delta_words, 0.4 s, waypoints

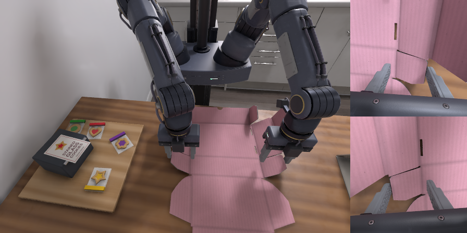R -5 513 325, 3 100 0, 100 -3 -9, 62. L 276 513 303, -3 100 0, 100 3 -8, 62. Base. Camera 563, -3 72 69, 100 4 0

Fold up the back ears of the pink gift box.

R left 18 down 7 away 2 tipright 1 close 2 L right 18 down 6 near 2 tipleft 1 close 3 B500500500
